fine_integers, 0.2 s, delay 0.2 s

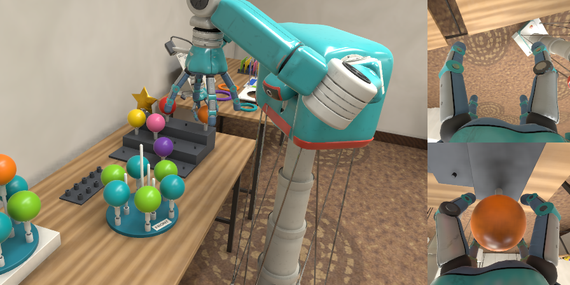R 188 -586 936, -33 18 -92, -91 -31 27, 98, tips 0 -57 123, 54 0 123, 0 55 123, -55 0 123. L 439 331 1324, 0 0 -100, 0 -100 0, 126, tips 0 73 123, 73 0 123, 0 -73 123, -73 0 123. Base. Camera 622 1058 1602, -25 -87 -43, -97 25 7
18777,-58595,93577,24299,-18141,-5938,9762,0,-5651,12306,5404,0,12302,0,5452,12311,-5547,0,12326,43896,33099,132405,-31408,-27,18,12610,0,7272,12312,7279,0,12308,0,-7279,12308,-7279,0,12309,0,0,0

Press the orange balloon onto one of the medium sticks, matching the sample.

18638,-58574,93312,24299,-18146,-5925,8563,0,-5109,12303,4638,0,12300,0,4686,12309,-4797,0,12324,43892,33123,132353,-31403,-33,44,12610,0,7274,12311,7281,0,12308,0,-7281,12308,-7280,0,12308,22,-1,0
